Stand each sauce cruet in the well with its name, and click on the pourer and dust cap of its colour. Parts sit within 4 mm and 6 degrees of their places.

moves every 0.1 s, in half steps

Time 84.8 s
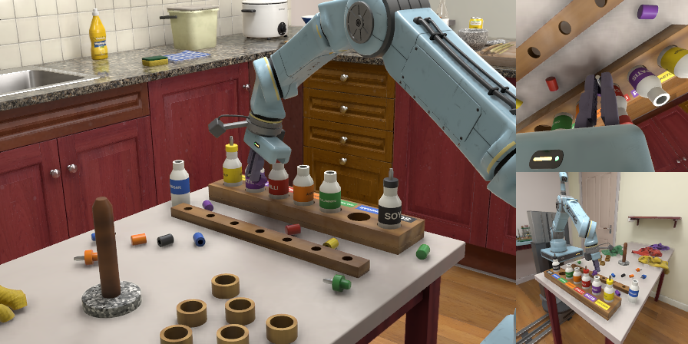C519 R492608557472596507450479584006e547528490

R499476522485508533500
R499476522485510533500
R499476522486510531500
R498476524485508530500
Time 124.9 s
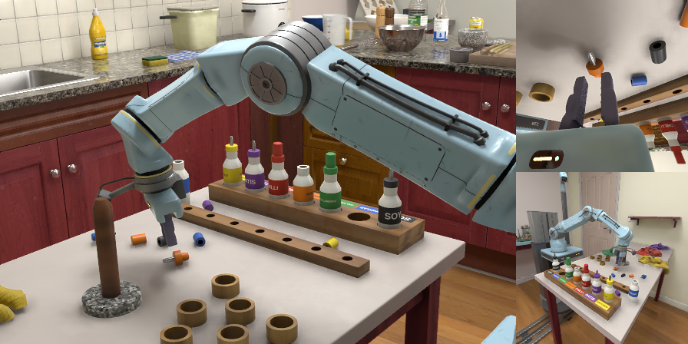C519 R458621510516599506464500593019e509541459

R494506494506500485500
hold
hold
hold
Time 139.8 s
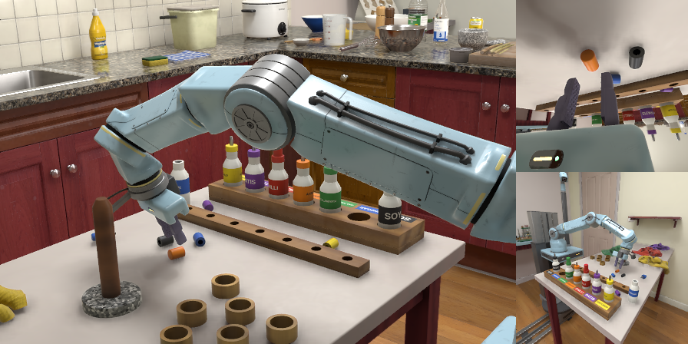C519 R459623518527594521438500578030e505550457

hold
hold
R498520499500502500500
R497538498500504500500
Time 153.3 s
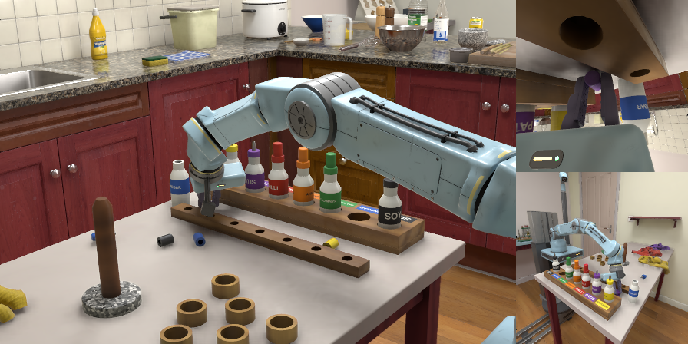C519 R468628572487588545406504465018e525560489

R511460502509480477500
R512462503508478475500
R516466505507476472500
R518468506507476472500
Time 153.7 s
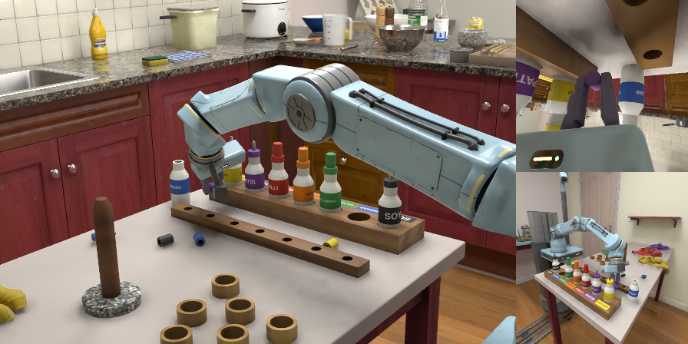C519 R471620573496587549417524450018e524557487

R517468503507476472500
R517468503505476471500
R517472503504476470500
R517474503503476471500
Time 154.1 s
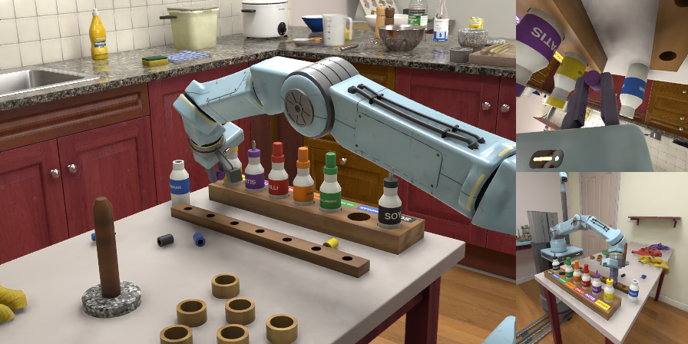C519 R474614573505585552434542438018e523554486

R517474503504476470500
R516476505504476470500
R514478504503476471500
R515478502501478470500
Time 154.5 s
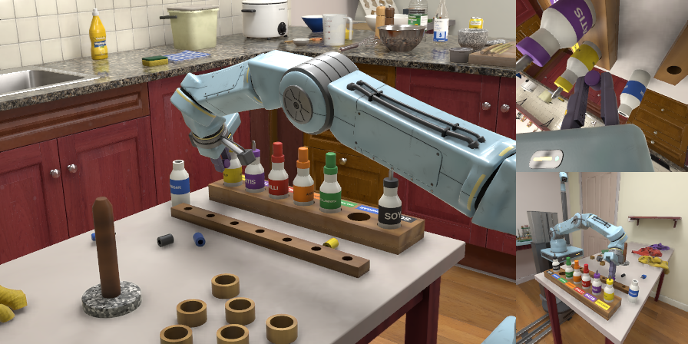C519 R478608574514582556457556429018e523553484

R515480502501478470500
R514482504499478469500
R514480504499480469500
R514480504500478468500
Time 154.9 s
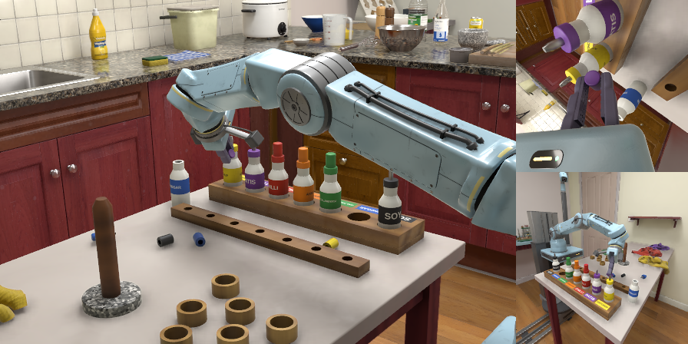C519 R481604575523578559484563424018e522553483

R514480504497478468500
R515478502497480468500
R514482504498480468500
R512480503496480467500
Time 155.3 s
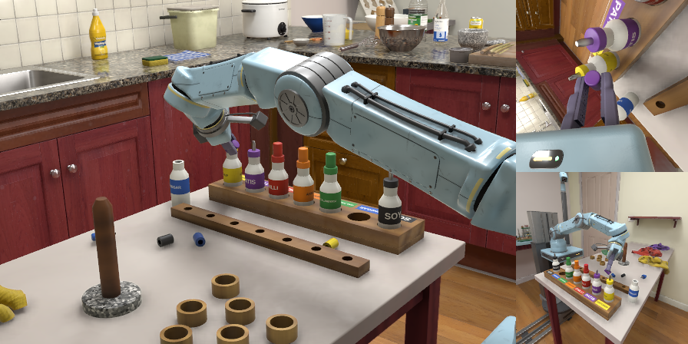C519 R484600575531572562511562422018e521553482

R515480502496480467500
R515482502496482467500
R515480502493482468500
R514480504491482467500
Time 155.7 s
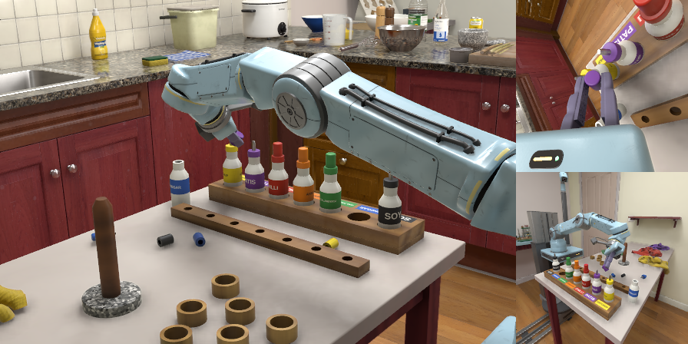C519 R487596576539567564537552423018e520553482

R516480505493484468500
R516480505494484466500
R517482503492484465500
R517482503491484467500
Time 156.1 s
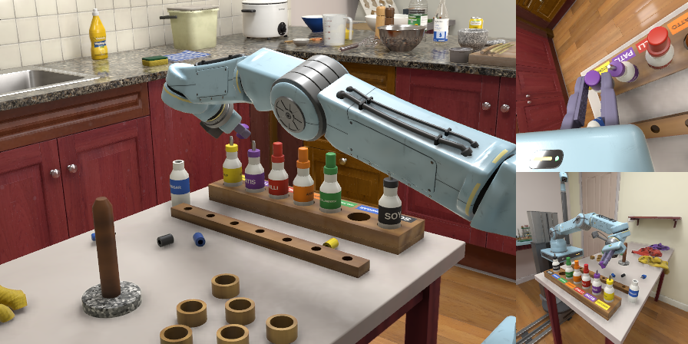C519 R491592577547559566557536426018e520554481

R515482502490484469500
R517482503490484466500
R519484504490486466500
R519492504490486466500
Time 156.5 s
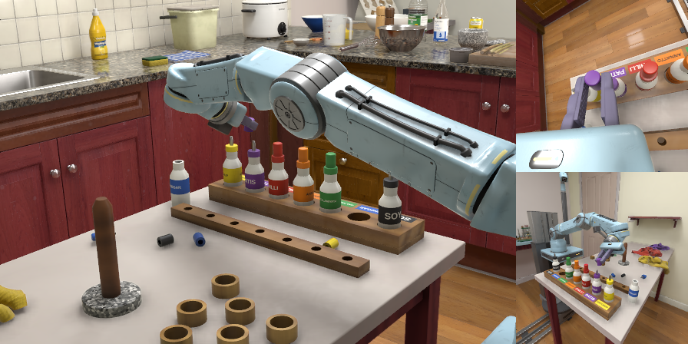C519 R494588577553552567572514432018e519553481

R515504502491488472500
R511512502493492475500
R504510500495496485500
hold
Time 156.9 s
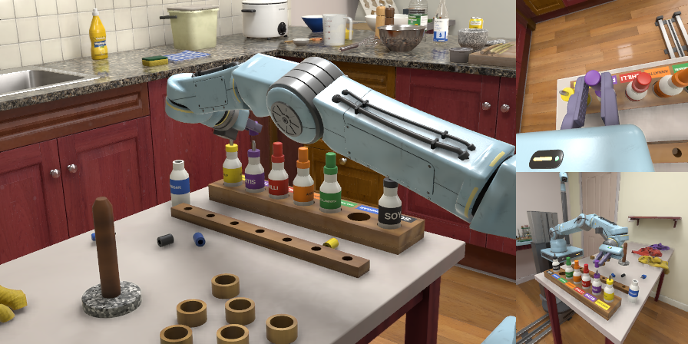C519 R496590578557547568577500436018e518554480

hold
hold
R500514500
R500526500501500503500
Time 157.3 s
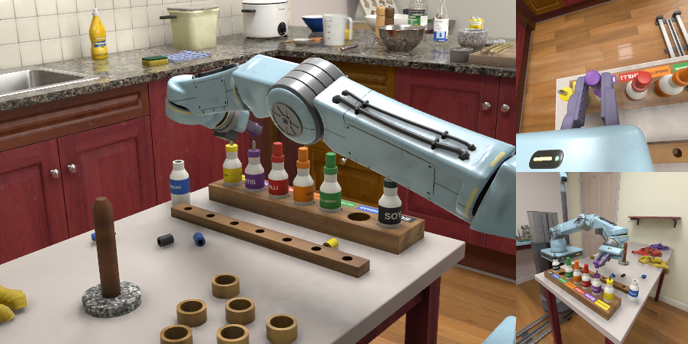C519 R496592577557547568577500436018e518555480

R498534499
R498534499
R500542500
R499546502
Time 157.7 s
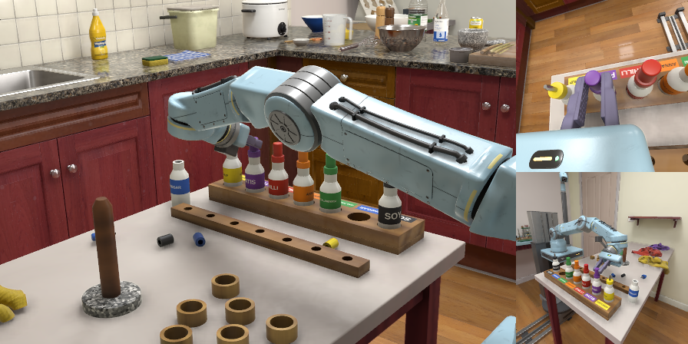C519 R496598578556547568577502436018e517557480

R500536500
R500534500
R500518500
R500506500
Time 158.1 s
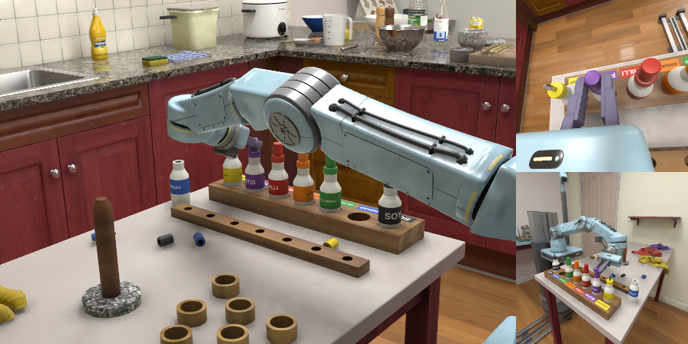C519 R496598577556546569577502436018e517558480

R500502500
R500502500
hold
hold
R500502500497500501512
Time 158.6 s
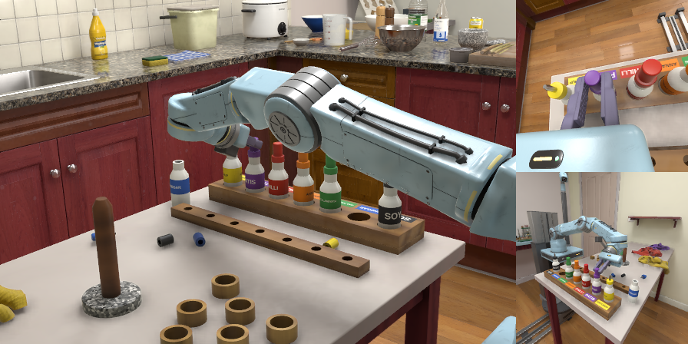C519 R496598578556547568577501436018e517558480

hold
hold
hold
R494494490495500504500
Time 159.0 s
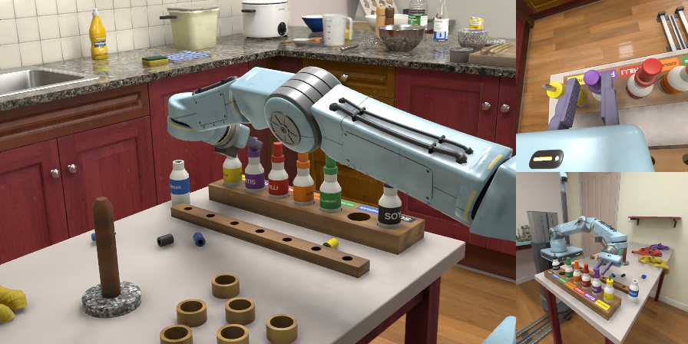C519 R496599578556548568577501436030e517558481

R485488470489500512500
R470488452483500520500
R457500443479502525500
R451516441476502525500
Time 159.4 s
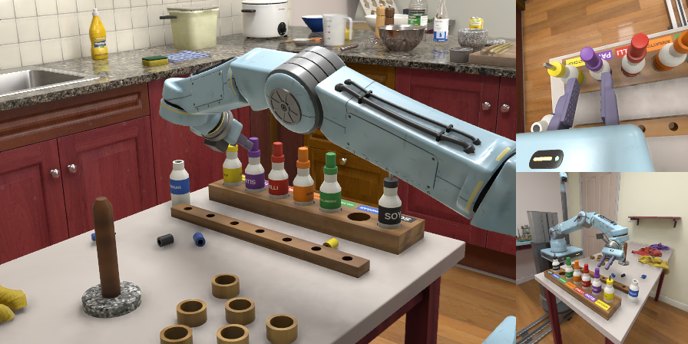C519 R490597568549562561576503435030e518550477

R455524446476502525500
R461526452475504527500
R464526458475504527500
R466526459475502527500
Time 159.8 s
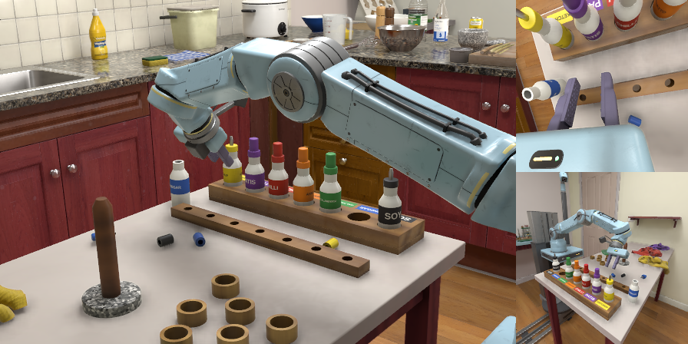C519 R481603558536581547574506433030e519546477

R468526460473502526500
R469526461473504526500
R468526463473504526500
R468526460473504526500
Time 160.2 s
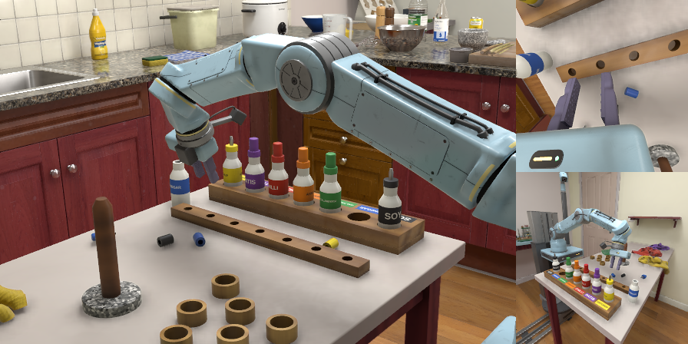C519 R474608549520594529571506430030e522544479

R468526460473502526500e523496520
R469526461474502524500
R468526460473504526500
R466526459473504526500
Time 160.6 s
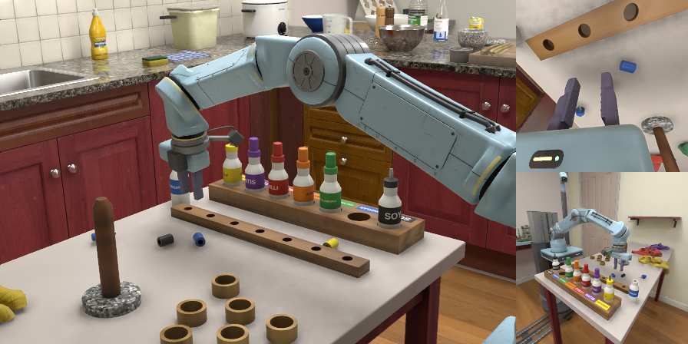C519 R467614540502600509568505427030e526544483

R468524463474504524500
R469524461473504523500
R469526461473504523500
R470526464474504524500
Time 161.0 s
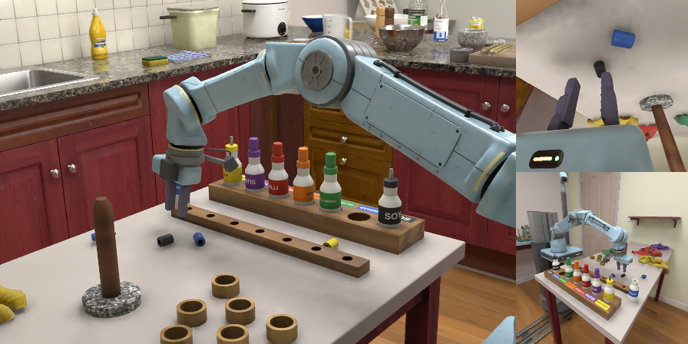C519 R460619532484598489566502425030e529547487

R474526469476504521500
R481520477483502513500
hold
R498502496499500502500
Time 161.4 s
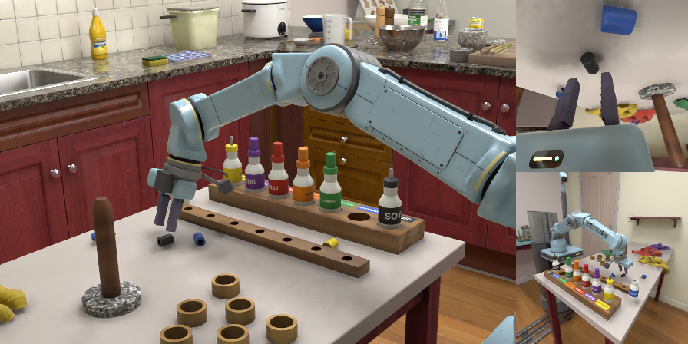C519 R456623527474594478564500423030e531550490

hold
R500500500
R499510502
R497530501
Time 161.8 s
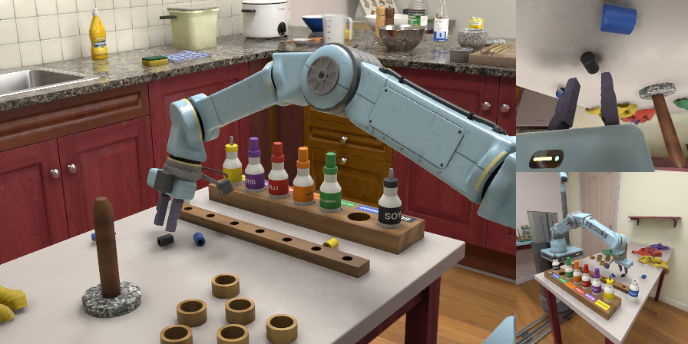C519 R456623527474594478564500423030e531550491

R496540500
R495534501
R496518502
R498508503
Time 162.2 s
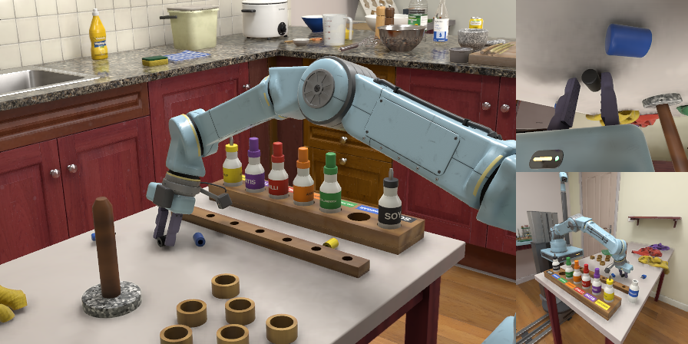C519 R455630527474594478564500423030e530555491

hold
hold
R500500500500500500470
hold
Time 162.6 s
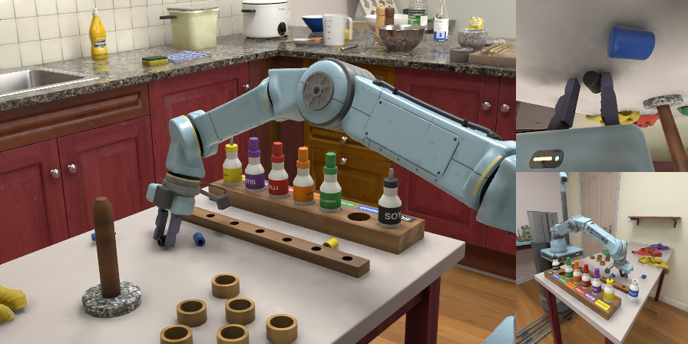C519 R455631527474594478564500423030e529556491

hold
hold
hold
hold
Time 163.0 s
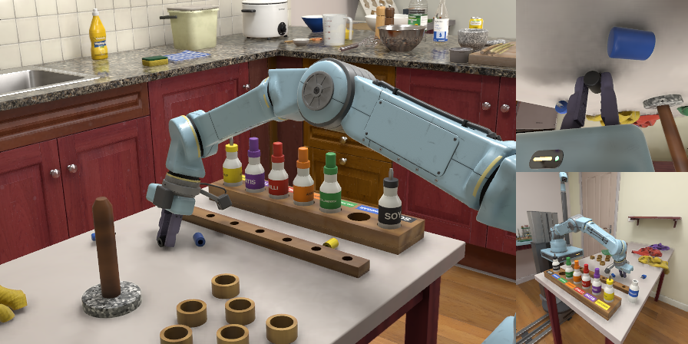C519 R455631527474594478564500423018e529556491

hold
hold
R515478502508500493500
R536456502517498487500
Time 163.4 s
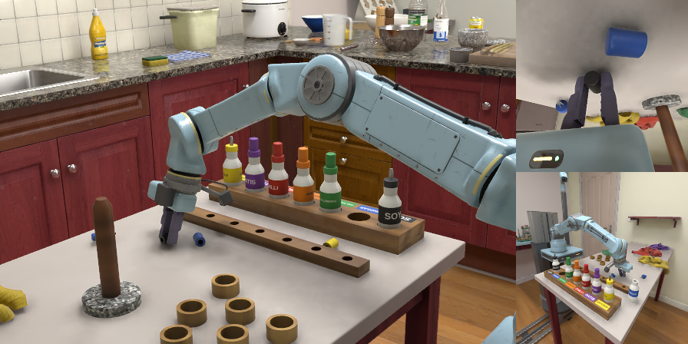C519 R457628528477596482564501423018e530553491

R564440500523498481500
R588446500526498476500
R596450502527496474500
R594456501527496474500
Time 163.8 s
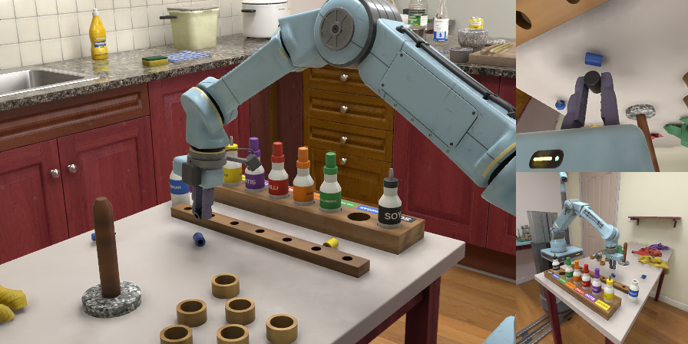C519 R475616528493600500567505425018e535532483

R591462502527496474500
R588464500527496474500
R588464500527498474500
R588466500528498472500
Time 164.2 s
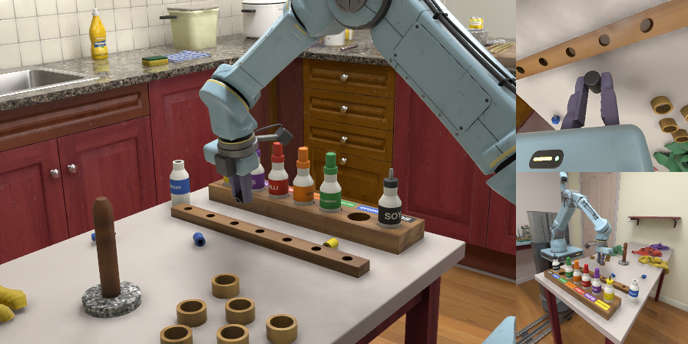C519 R494609528511597520569507428018e539517472

R590466501528496472500
R587466502528496472500
R587466502527498474500
R585466501525498473500
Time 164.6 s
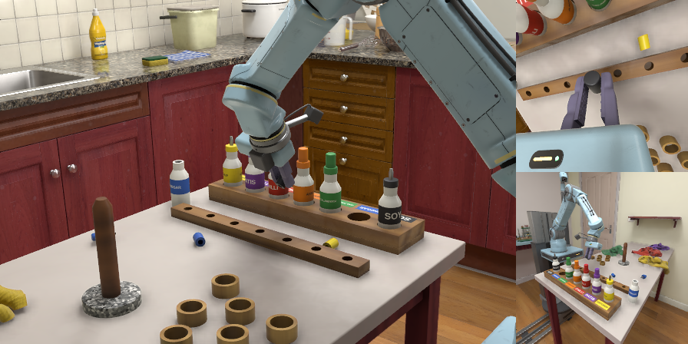C519 R513602528529587539572507431018e540507461

R588464500526498471500
R586464499526496471500
R586464499525498473500
R586464499525498473500
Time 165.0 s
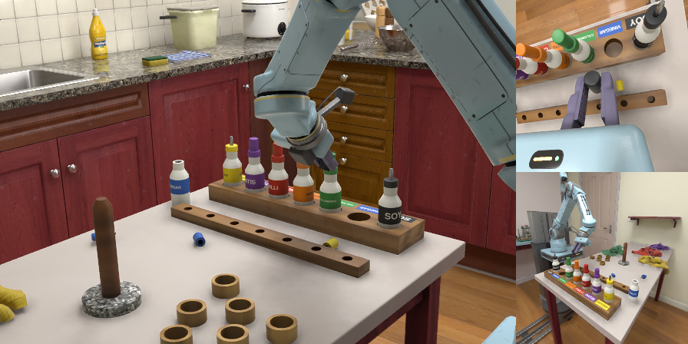C519 R532594528544571555575506434018e541502451

R585468501526498471500
R586470499526498471500
R584476498525498473500
R584484498525500473500
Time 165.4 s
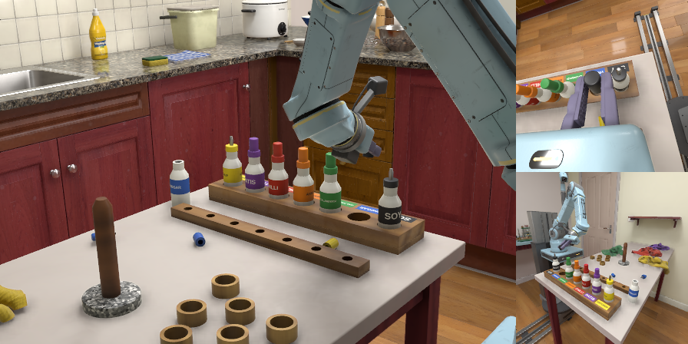C519 R551588528555549568577503436018e539500444

R564502498521500475500
R539516500517500480500
R519512499510500487500
R507504500
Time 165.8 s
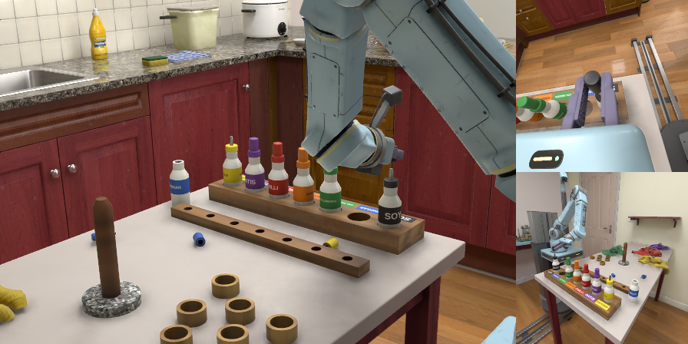C519 R558590528560534572577500436018e532505444

hold
hold
hold
hold
R499514502502500501500
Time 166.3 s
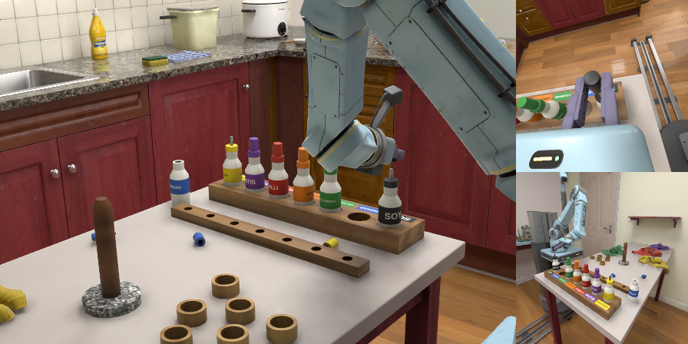C519 R558590528560534572577500436018e532505444

R497528501
R497536501
R500536500
R500538500
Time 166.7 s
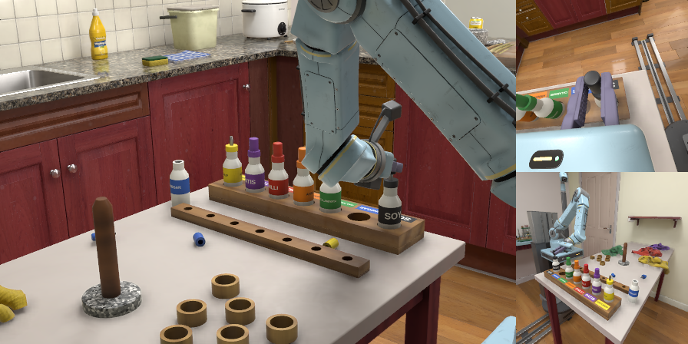C519 R558596528560534572577501436018e527510447

R500540500
R500528500
hold
R496512502
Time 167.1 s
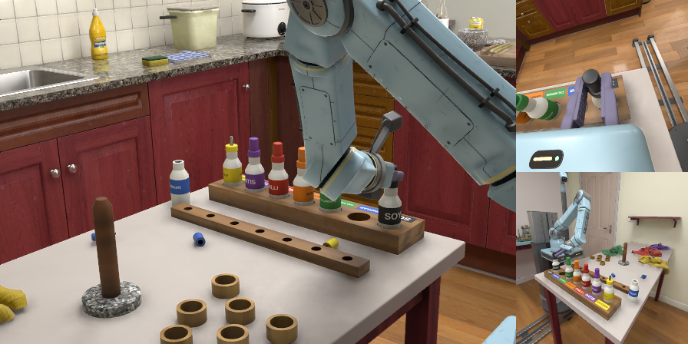C519 R558599528561532573576502435018e524514449

R497500501
R499498502
hold
R500498500
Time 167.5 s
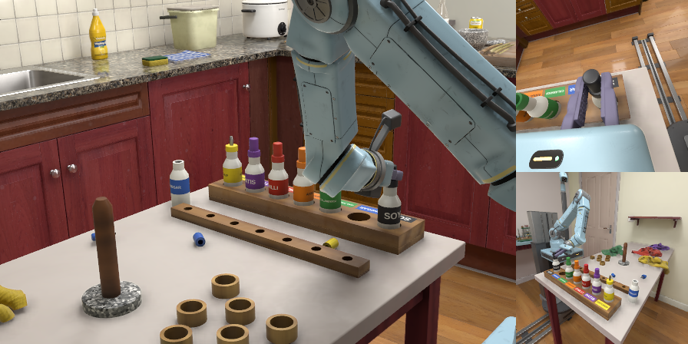C519 R558599528560534572577501436018e526513448

hold
hold
hold
R498498499500500500512
hold
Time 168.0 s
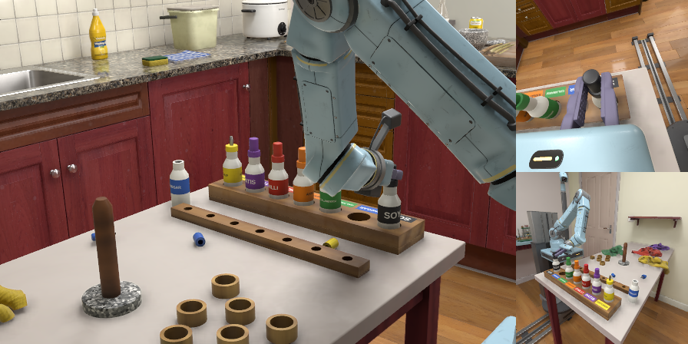C519 R558599528560534572577501436021e526512448

hold
hold
R497494494495500504500
R490480481487498511500
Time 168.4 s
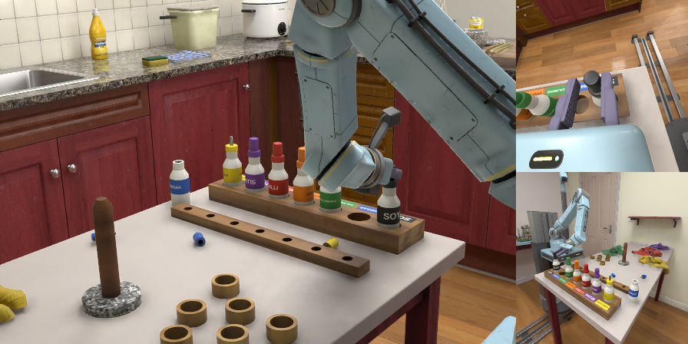C519 R557598527559537571577501436030e527511448

R481470473479498516500
R469470473473500519500
R459482479471500522500
R455500486470500524500
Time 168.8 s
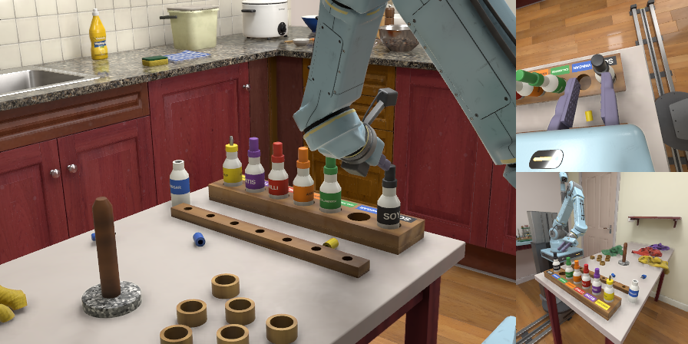C519 R550593522552559562577499436030e540499443

R456516493471500522500
R462526498471498522500
R468530500470498524500
R471532502470498524500
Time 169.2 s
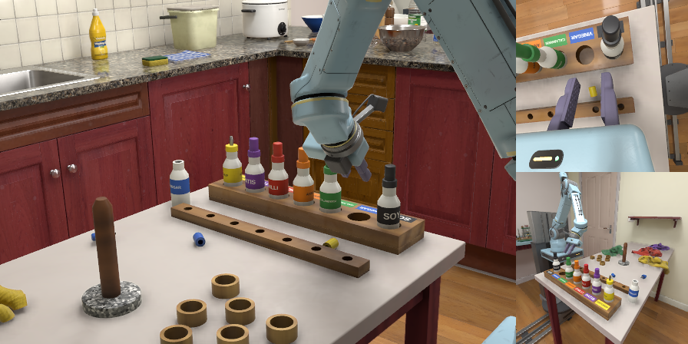C519 R542598521540579547578498437030e547497448

R474534501471498522500
R477534500468498523500
R481534501470498524500
R483534502470500524500
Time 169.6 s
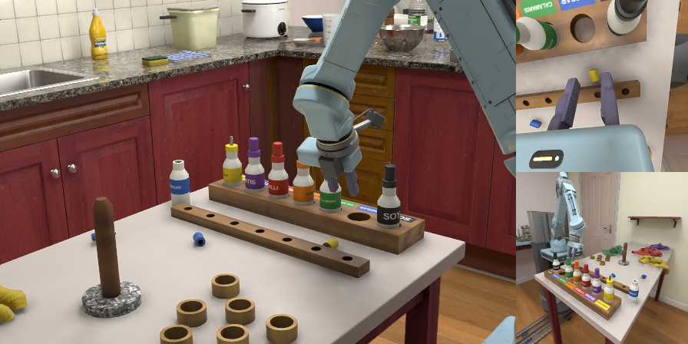C519 R537606521524593528579498439030e554498458

R482534499471500522500
R485536498470498524500
R486536496470498524500
R488534497470498524500
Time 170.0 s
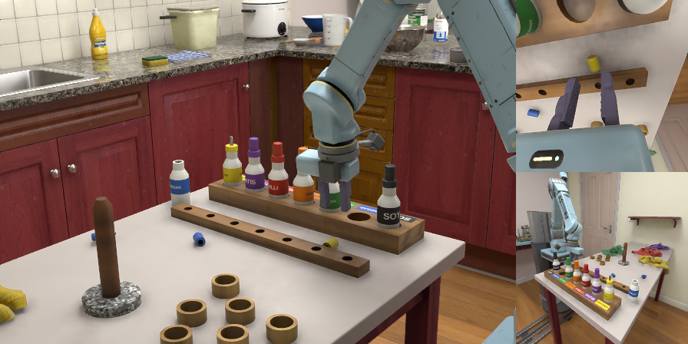C519 R534613521507600506580498441030e562502471

R490534497470498524500
R492536493470498524500
R493536496474500522500
R495534497477500519500
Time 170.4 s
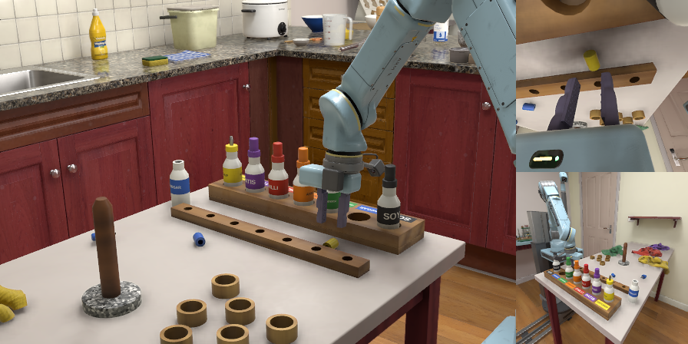C519 R532620520490599486581499442030e572509483

R498526496482500515500
R499512497
hold
R500500500
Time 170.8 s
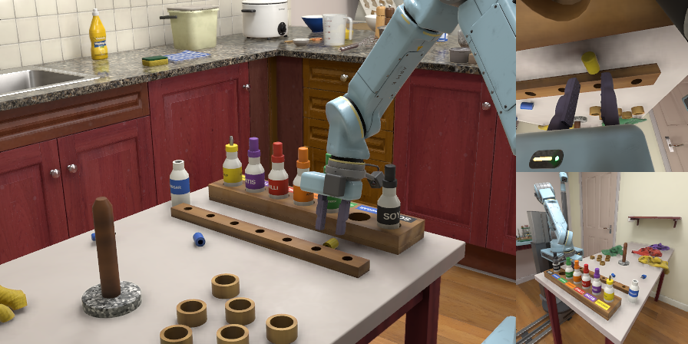C519 R531623519486597480581500442030e576513488

hold
hold
R502520501
R501540503
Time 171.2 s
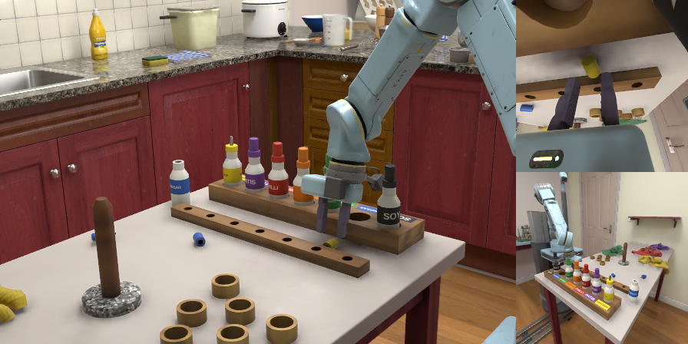C519 R532625520486597480581500442030e576514489

R498540503
R496526502
R497514501
R499504502
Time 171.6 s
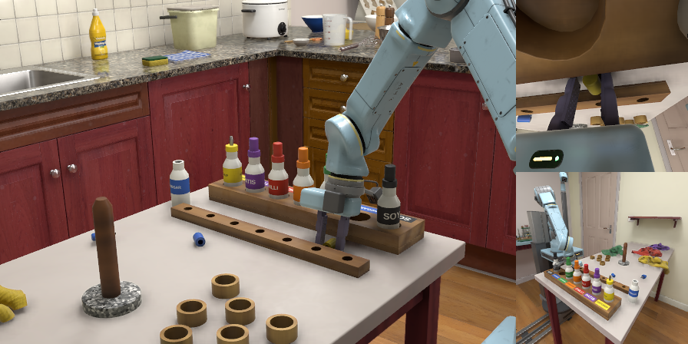C519 R531630520486597480581500442030e575518492

hold
R500500500500502500470
hold
R499500502500500500500
hold
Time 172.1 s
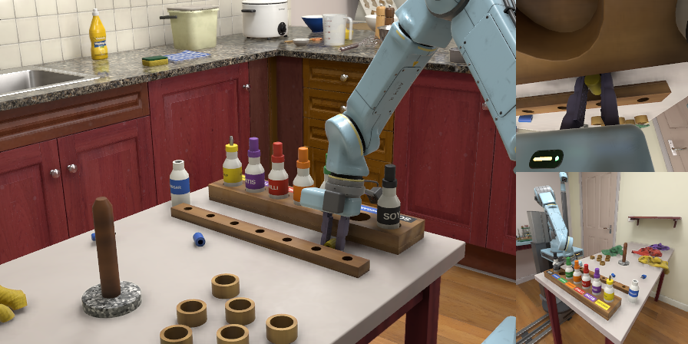C519 R531630520486597480581500441018e575518492

hold
hold
hold
hold
R497472505511498497500
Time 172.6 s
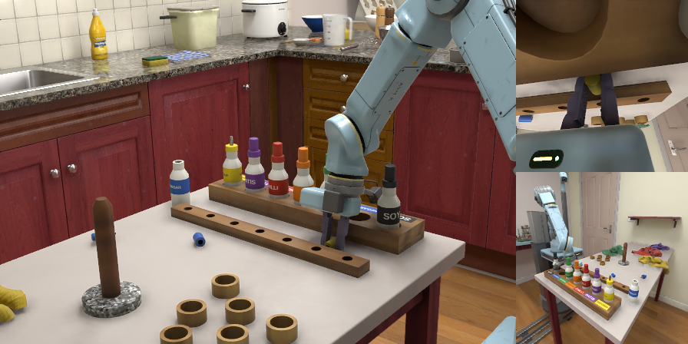C519 R531630520486597480581500441018e575518493

R493442512523494497500
R482420527531492495500
R474416545533492491500
R466424554536492491500
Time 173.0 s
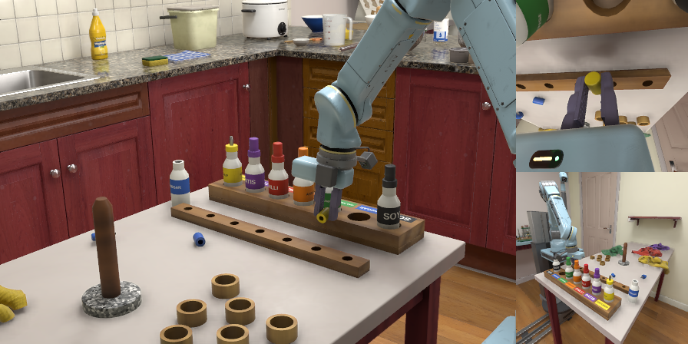C519 R527616526490600500584508446018e570508481

R462436557537492489500
R461450559537490489500
R459454562537490489500
R461460563537492489500
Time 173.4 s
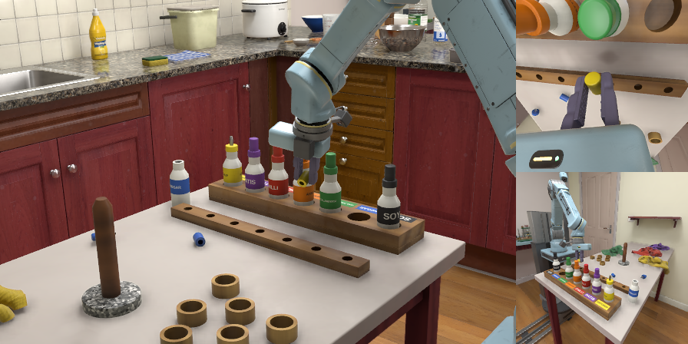C519 R519603539497596526588515455018e561505474

R458464564535492488500
R457466565536492486500
R456466567536492486500
R456468564536492486500
